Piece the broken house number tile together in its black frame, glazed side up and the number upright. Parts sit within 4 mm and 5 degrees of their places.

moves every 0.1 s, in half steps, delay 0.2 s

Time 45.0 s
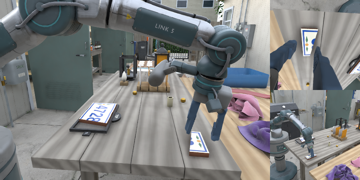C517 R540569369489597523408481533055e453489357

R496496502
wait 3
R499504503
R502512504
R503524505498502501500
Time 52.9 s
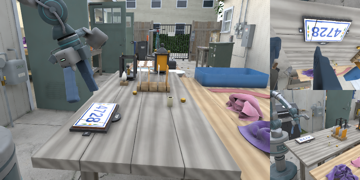C517 R464547394534593511527478594090e364438361

hold
hold
hold
hold
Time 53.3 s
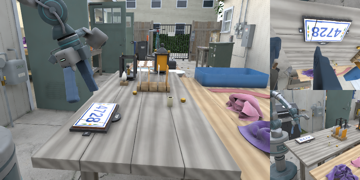C517 R464547394534593511527478594090e364438361

hold
hold
hold
hold
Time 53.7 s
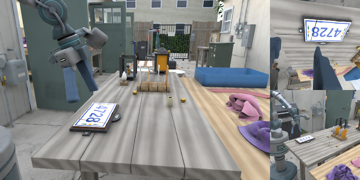C517 R464547394534593511527478594090e364438361

done
